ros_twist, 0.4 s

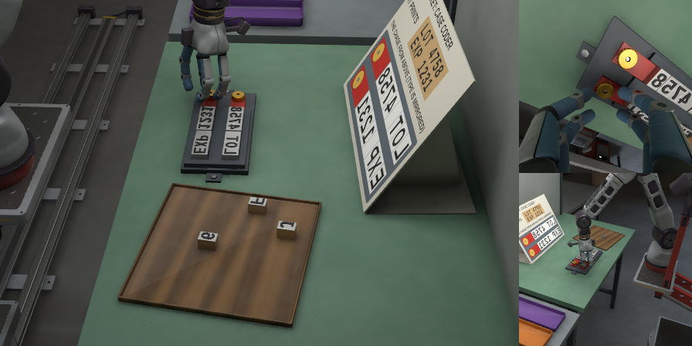R 669 228 51, -11 -7 -99, 55 -84 0, 35, tips 18 -25 146, 18 26 147, -18 25 146, -18 -24 146. Camera 857 -1201 927, -4 80 -60, 100 5 -1

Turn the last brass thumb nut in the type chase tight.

twist: {linear: {x: 0.030, y: -0.015, z: 0.000}, angular: {x: -0.01, y: 0.01, z: 2.05}}
gripper: {position: 0.035}
thumb: {thumb_x: 0.000, thumb_y: 0.000, thumb_z: 0.000}
index: {index_x: 0.000, index_y: 0.000, index_z: 0.000}
middle: {middle_x: 0.000, middle_y: 0.002, middle_z: 0.000}
ring: {ring_x: 0.000, ring_y: 0.000, ring_z: 0.000}
